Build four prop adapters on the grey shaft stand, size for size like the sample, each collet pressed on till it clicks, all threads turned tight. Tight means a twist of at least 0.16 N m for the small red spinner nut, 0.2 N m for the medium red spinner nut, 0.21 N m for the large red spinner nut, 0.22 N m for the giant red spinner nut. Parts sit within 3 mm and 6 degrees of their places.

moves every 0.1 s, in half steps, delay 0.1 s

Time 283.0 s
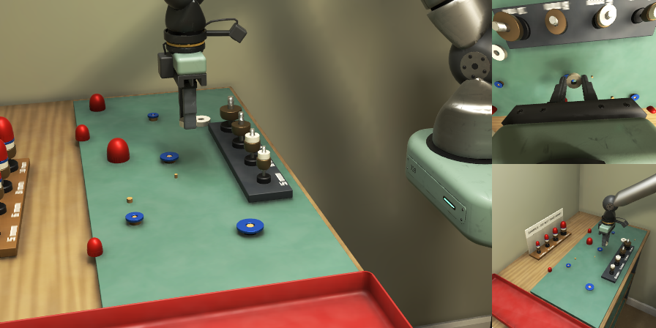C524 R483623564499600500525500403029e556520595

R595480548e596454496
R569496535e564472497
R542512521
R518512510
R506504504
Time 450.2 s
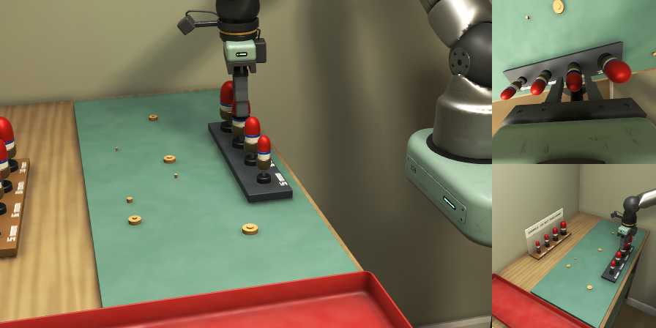C524 R500623572501600500469500595041e560542635

R500502500498438502500
R500502500500480500500
hold
R500502500500508500500
R500502500500550500500
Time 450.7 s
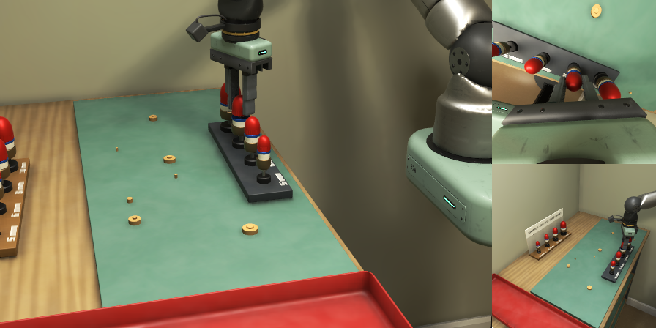C524 R500623572500600500436500576031e559546638

R500502500500594500500
R500502500500612500500
R500502500500614500500
R500502500500612500500e515452456
R500502500500614500500
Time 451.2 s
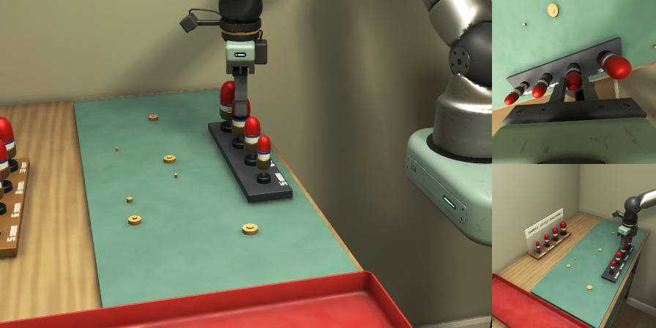C524 R500623572500600500521500598031e564532627

R500502500500614500500
R500502500500614498500
R500502500500614498500
R500502500502612500500e511466444
R500502500502612500500
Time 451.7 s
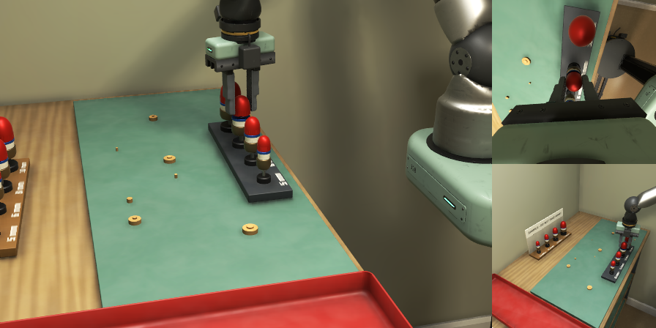C524 R500623572500600500597500525031e568520611

R500502500500614500500
R500502500500614500500
R500502500500612500500e503480454
R500502500500612498500
R500502500500614498500
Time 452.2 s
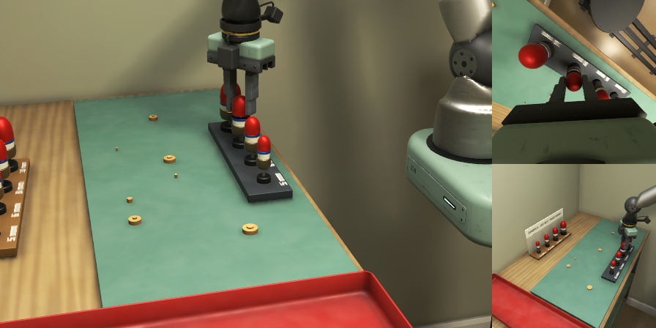C524 R500623572500600500566500425031e570514597

R500502500500614500500
R500502500500614500500e503494472
R500502500500614500500
R500502500500612500500
R500502500500612500500
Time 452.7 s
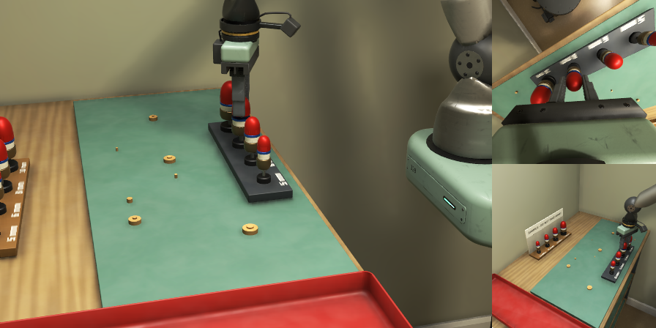C524 R500624572500600500463500407031e571511588

R500502500500612500500
R500502500500614500500e498498486
R500502500500614500500
R500502500500612500500
R500502500500612500500
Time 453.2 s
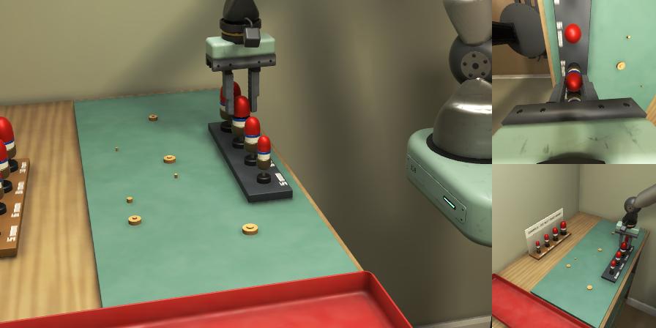C524 R500624572500600500400500490031e571510582

R500502500500614500500
R500502500500614500500
R500502500500614500500
R500502500500604500500e500500494
R500502500500564500500
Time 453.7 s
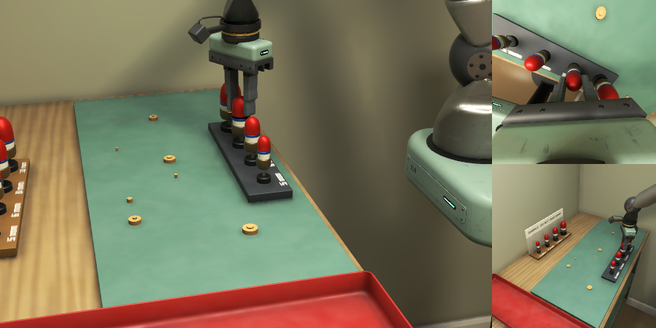C524 R500624572500600500446500584031e571510578

R500502500500522500500
hold
hold
R500502500500498500510
hold
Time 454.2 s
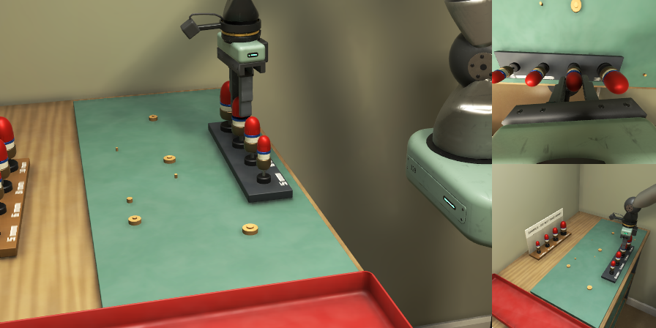C524 R500624572500600500463500593033e571510578

R500500500
hold
R500500500500490500500
R500500500500450500500
R500500500500408500500
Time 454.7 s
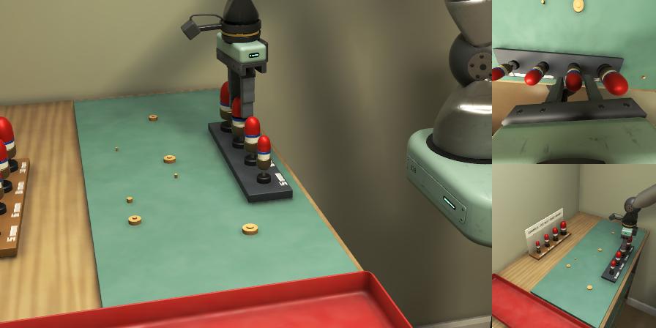C524 R500624572500600500447500585041e571510579

R500500500500392500500
R500500500500388500500
R500500500500386500500e498502520
R500500500500386500500
R500500502500386500500
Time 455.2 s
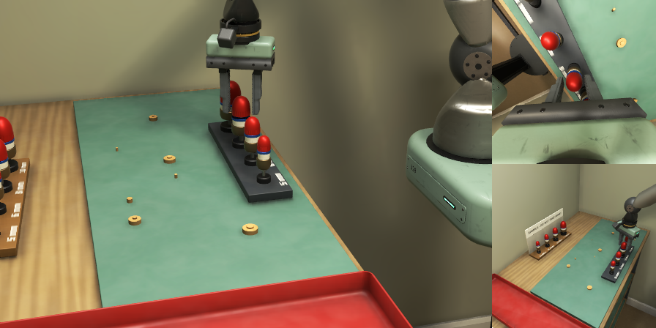C524 R500624572500600500400500493041e571510583

R500500500500388500500
R500500500500388500500e496506524
R500500500500386500500
R500500500500386500500
R500502498500388500500
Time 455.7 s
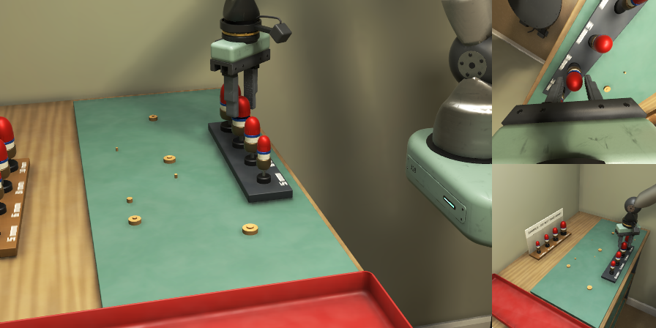C524 R500624572500600500461500408041e571511589

R498500500500388500500e495508532
R500500502500386500500
R500500502500386500500
R500500498500388500500e495514538
R500500500500388500500
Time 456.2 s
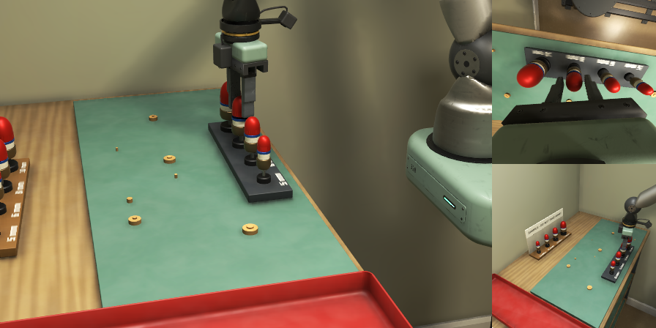C524 R500624572500600500564500423041e570514598

R500500502500386500500e493520548
R500500500500386500500
R500502500500388500500e491528554
R500502498500388500500
R500500500500388500500
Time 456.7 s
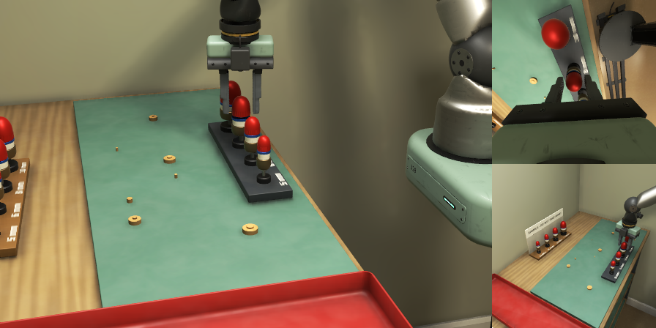C524 R500624572500600500597500523041e567521612

R500500500500386500500e487540558
R500500500500388500500
R500502500500388500500
R500502500500388500500
R500500500500386500500e483554552
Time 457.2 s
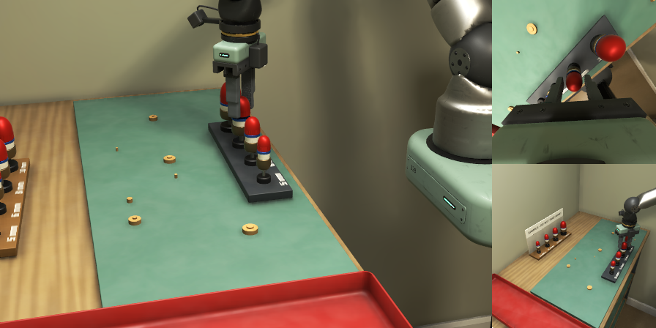C524 R500624572500600500524500597041e563533627

R500500500498386500500
R500500500498388500500
R500500500500396500460
R500502500500436500500
R500502498500478500500
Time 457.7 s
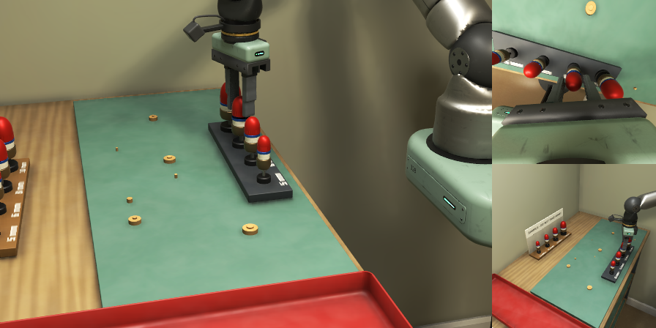C524 R500624572500600500436500577031e559546638

R500502500
R500502500500510500500
R500502500500550500500e506480488
R500502500500592500500
R500502500500612500500
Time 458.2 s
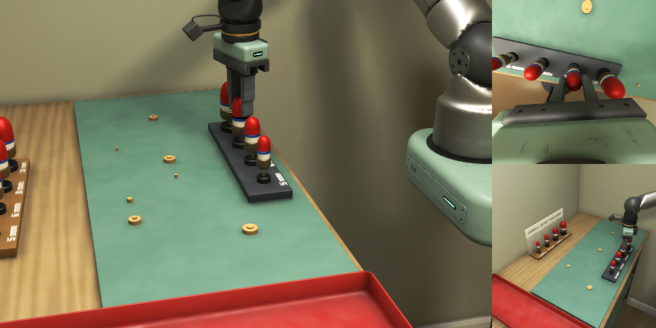C524 R500624572500600500467500594031e561541635

R500502500500614500500
R500502500500614500500e515450454
R500502500502614500500
R500502500502612500500
R500502500500612500500
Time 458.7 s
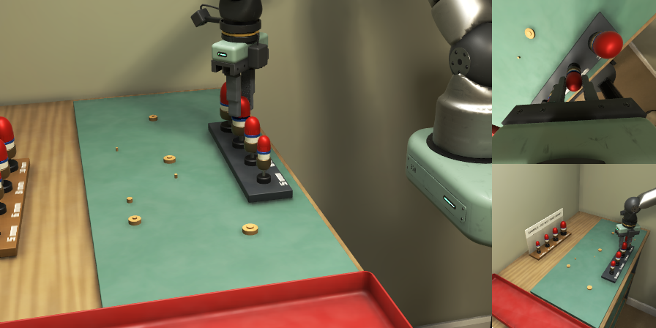C524 R500624572500600500569500572031e566527621

R500502500500614500500e511462446
R500502500500614498500
R500502500500612498500
R500502500502612500500
R500502500502612500500e507476448
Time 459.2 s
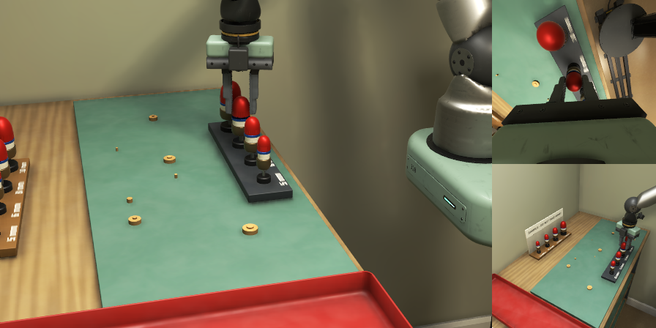C524 R500624572500600500596500471031e569517605

R500500500500614500500
R500500500500614500500
R500500500500612500500
R500500500500612500500e501492470
R500500500500614500500
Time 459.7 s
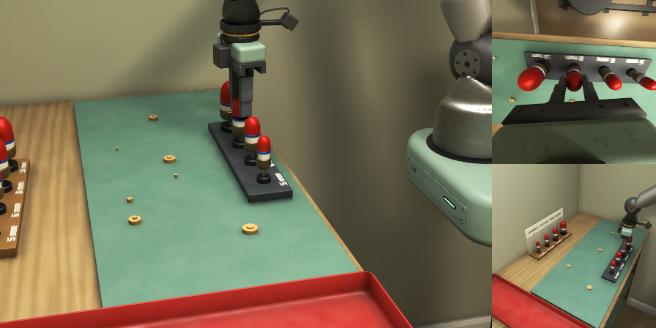C524 R500624572500600500518500402031e570512593

R500500500500614500500
R500500500500612500500
R500500500500614500500
R500500500500614500500
R500500500500612500500e500498486
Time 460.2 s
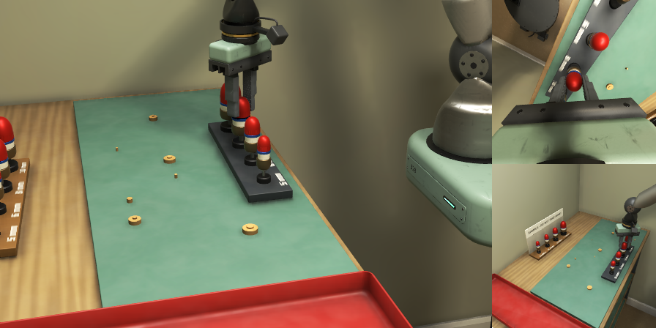C524 R500624572500600500420500440031e571511585

R500500500500612500500
R500500500500614500500
R500500500500614500500
R500500500500612500500
R500500500500612500500
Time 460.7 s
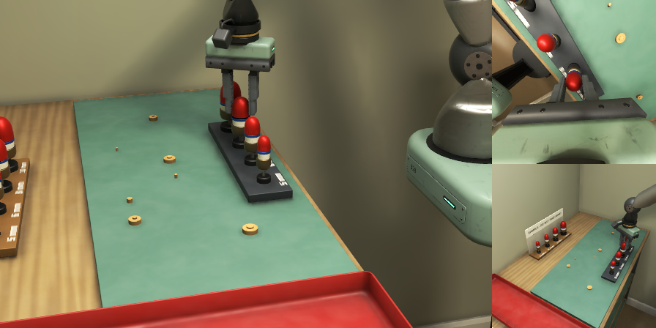C524 R500624572500600500410500544031e571510580

R500500500500614500500e502500490
R500500500500606500500
R500500500500564500500
R500500500500522500500
hold
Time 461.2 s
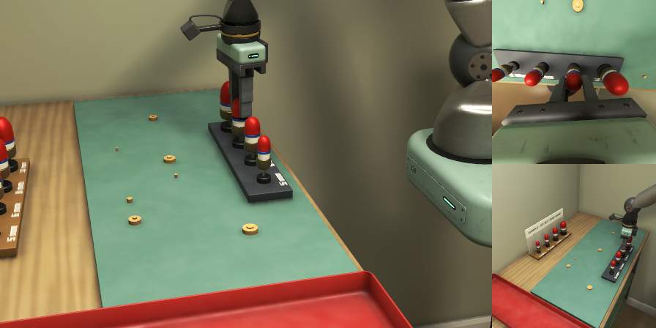C524 R500624572500600500462500593031e571510578

hold
R500500500500500500511
hold
hold
hold
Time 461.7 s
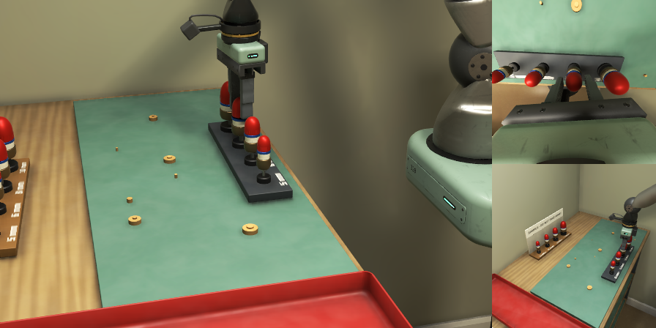C524 R500624572500600500463500593042e571510578

R500500500500490500500
R500500500500450500500
R500500500500408500500
R500500500500390500500
R500500500500388500500e498502520
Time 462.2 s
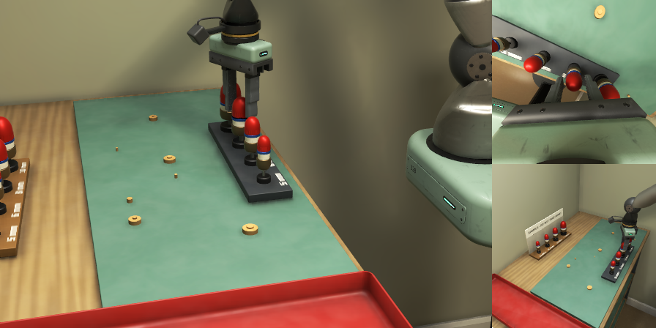C524 R500624572500600500417500556042e571510579

R500502500500386500500
R500502500500386500500
R500500500500388500500
R500500500500388500500
R500500500500386500500e498504526
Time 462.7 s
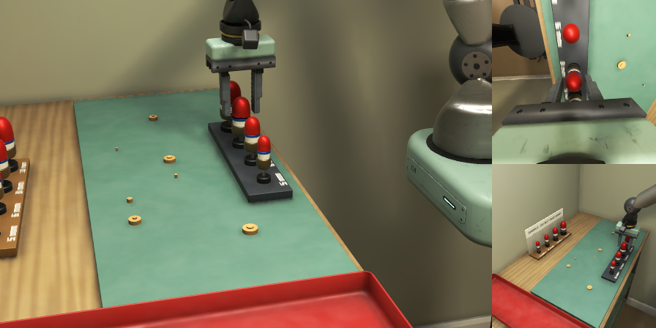C524 R500624572500600500412500452042e571511584

R500500500500386500500
R500500502500388498500
R500500498500386498500
R500500498500386500500e499508532
R500500500500388500500
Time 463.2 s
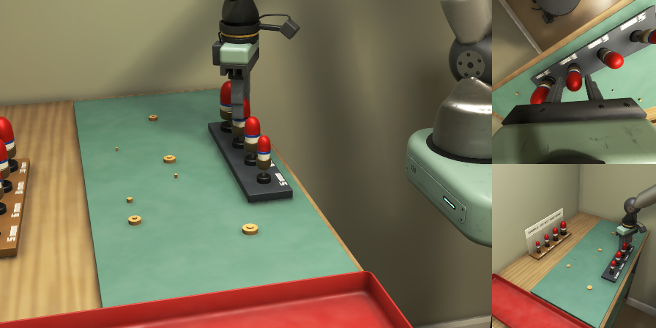C524 R500624572500600500504500400042e570512592

R500500502500388500500
R500500500500386500500
R500500500500386500500e495516546
R500500500500388500500
R500500500500388500500
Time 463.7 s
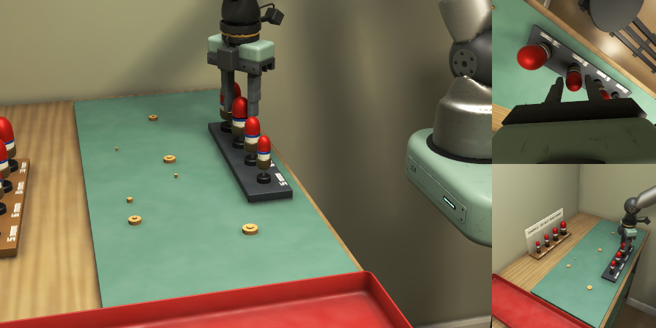C524 R500624572500600500591500458042e569516603

R500502498500386500500
R500502500500388500500e487534560
R500500500500388500500
R500500500500388500500
R500500500500388500500
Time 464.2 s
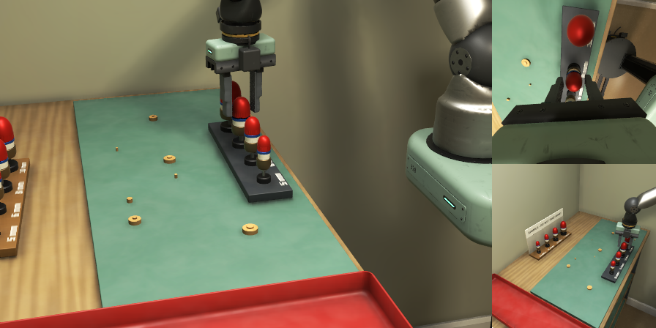C524 R500624572500600500579500562042e566525619

R500500500500386500500
R500500500500386500500e481554554
R500502500500388500500
R500502500500388500500
R500500500500386500500
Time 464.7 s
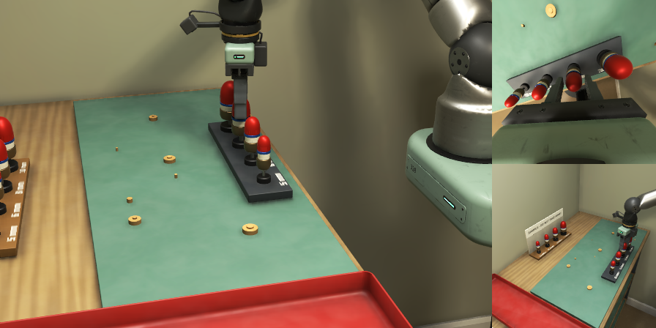C524 R500624572500600500481500598042e561539633

R500500500500394500460
R500500500500436500460
R500500498500480500469
R500500500500498500500
R500500500500508500500e498502500
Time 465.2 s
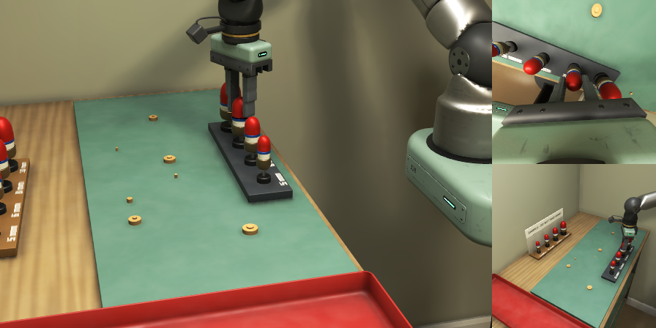C524 R500624572500600500435500576031e559546637

R500500500500550500500e504484488
R500502500500592500500
R500502500500610500500
R500502500500614500500
R500502500500614500500
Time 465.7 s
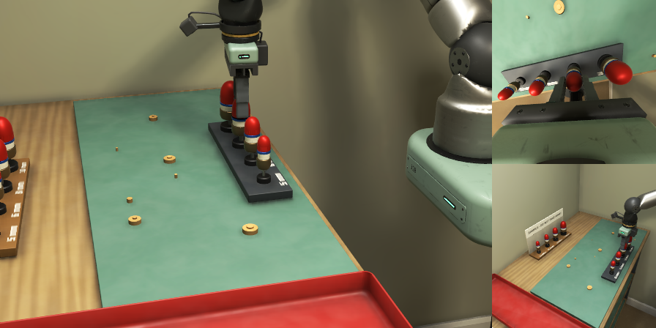C524 R500624572500600500511500599031e563535630

R500502500500612500500
R500502500500612500500e513456448
R500502500502614498500
R500500500502614498500
R500500500502612500500
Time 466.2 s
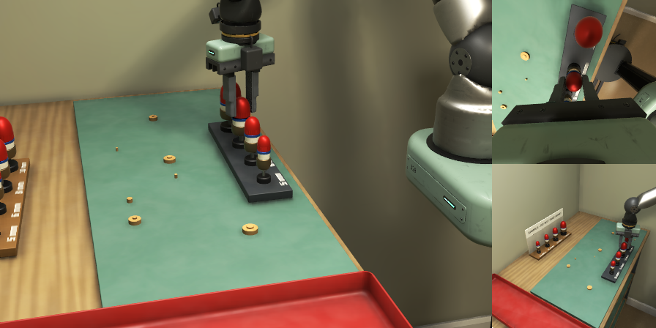C524 R500624572500600500594500535031e567522614

R500500500500612500500e509470446
R500500500500614500500
R500500500500614500500
R500500500502612498500e503482454
R500500500500612498500
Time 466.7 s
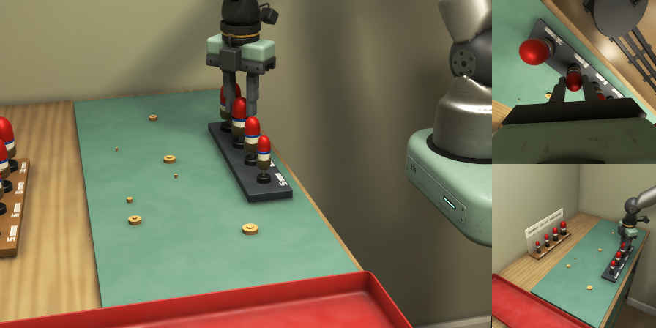C524 R500624572500600500574500433031e569515599

R500500500500614500500
R500500500500614500500
R500500500500612500500e502492474
R500500500500612500500
R500500500500614500500
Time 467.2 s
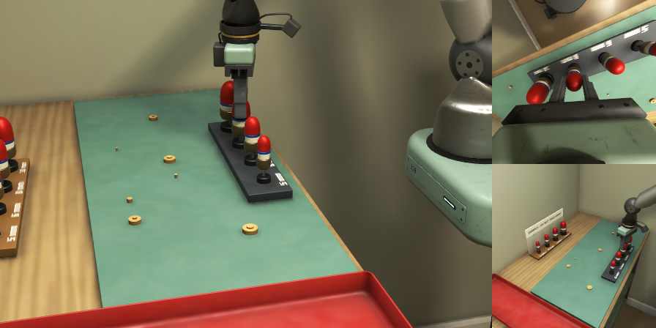C524 R500624572500600500474500403031e570512590

R500500500500614500500
R500500500500614500500
R500500500500612500500
R500500500500612500500e500498486
R500500500500612500500
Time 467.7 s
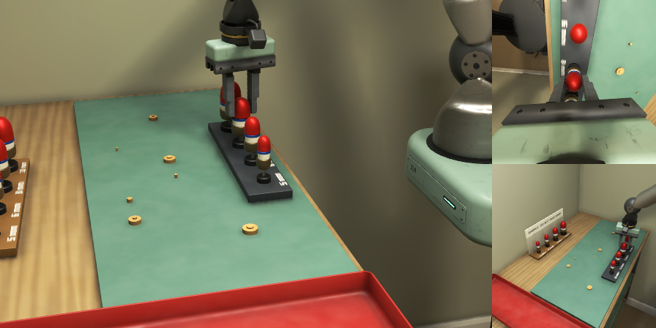C524 R500624572500600500402500479031e570511583

R500500500500614500500
R500500500500614500500
R500500500500614500500
R500500500500614500500
R500500500500604500500e500500494
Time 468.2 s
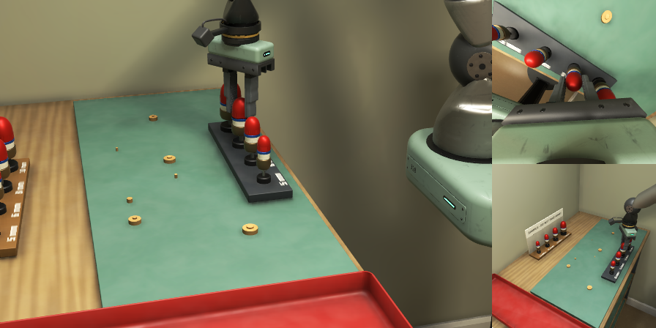C524 R500625572500600500438500578031e571510578

R500500500500564500500
R500500500500522500500
hold
hold
R500500500500500500510
hold
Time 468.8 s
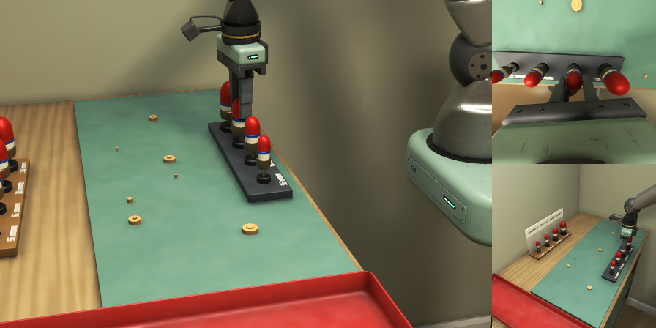C524 R500625572500600500462500593031e571510578

hold
hold
R500500500500492500500
R500500500500450500500
R500500500500408500500
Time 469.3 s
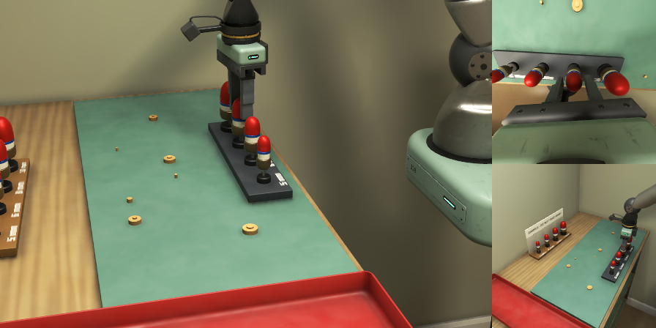C524 R500625572500600500455500589041e571510579

R500500500500390500500
R500500500500386500500
R500500500500386500500e498504520
R500500500500388500500
R500500502500386500500
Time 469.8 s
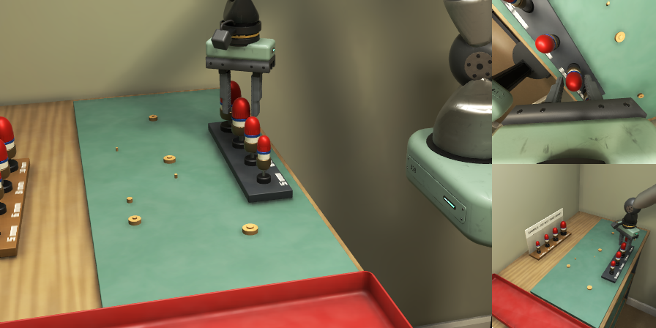C524 R500625572500600500400500504041e571510583

R500500498500386498500
R500502500500388498500e496504524
R500500500500388500500
R500500500500386500500
R500500500500386500500e497506528
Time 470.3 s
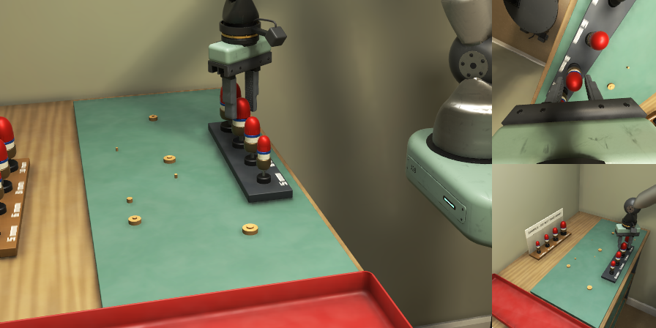C524 R500624572500600500451500413041e570512588

R500500500500388500500
R500500500500388500500
R500500498500386500500e497512538
R500500502500386500500
R500500502500388500500
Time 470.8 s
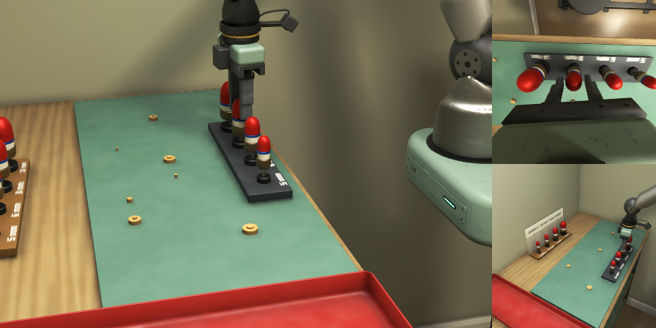C524 R500624572500600500556500417041e569514598

R500502498500388500500
R500502500500386500500e491524554
R500500500500386500500
R500500500500388500500
R500500500500388500500e489536558
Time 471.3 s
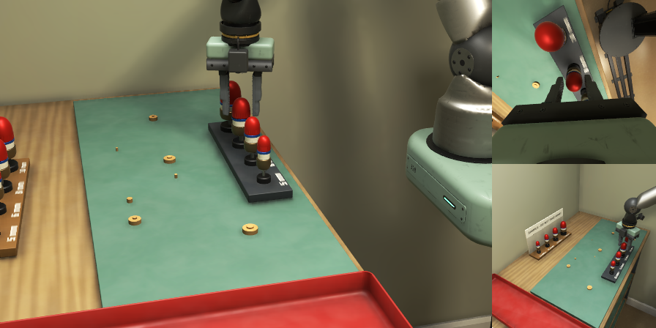C524 R500625572500600500599500512041e567521612

R500500500500388500500
R500500500500388500500
R500502498500388500500
R500502502500388500500e483552556
R500500500500386500500
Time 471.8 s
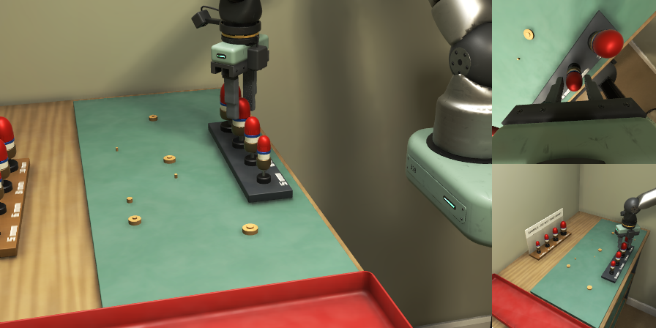C524 R500625572500600500535500594041e563533628

R500500500500386500500
R500500500500388500500
R500500500500396500460
R500502500500436500500e488536522
R500502500500478500500
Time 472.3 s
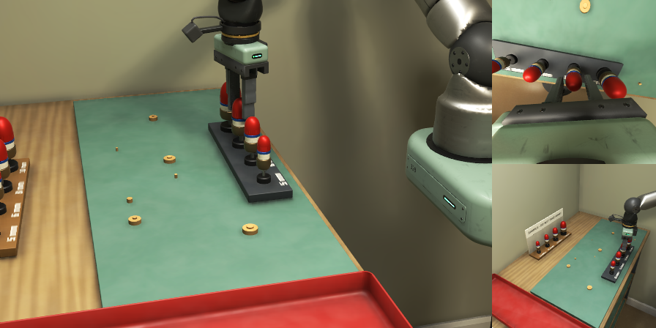C524 R500624572500600500438500579031e559546638

hold
R500502500500510500500
R500502500500550500500
R500502500500592500500
R500502500500612500500
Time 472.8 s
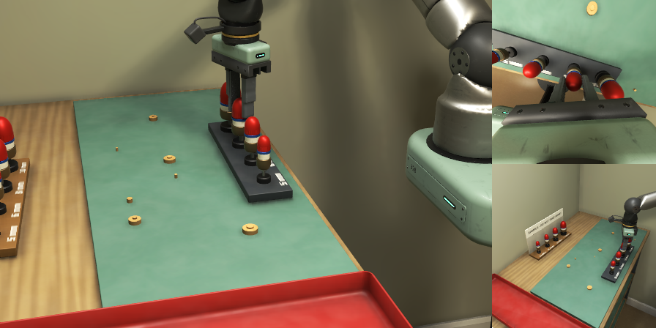C524 R500624572500600500457500590030e561541634

R500502500500614500500
R500502500500614500500e515452454
R500502500500614498500
R500502500500612498500
R500502500502612500500
